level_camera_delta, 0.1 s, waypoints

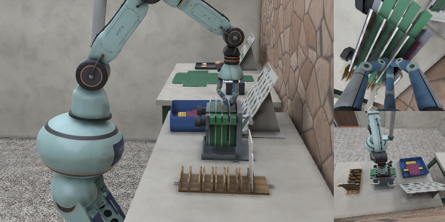R 236 424 1687, -3 100 3, 100 3 -9, 3, tips 0 -10 147, 7 6 146, -6 6 147. Base. Camera 1429, 0 26 96, 100 1 0

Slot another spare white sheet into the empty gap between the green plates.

R500499500500500500501t500499500i502501500m498501500 B500500500
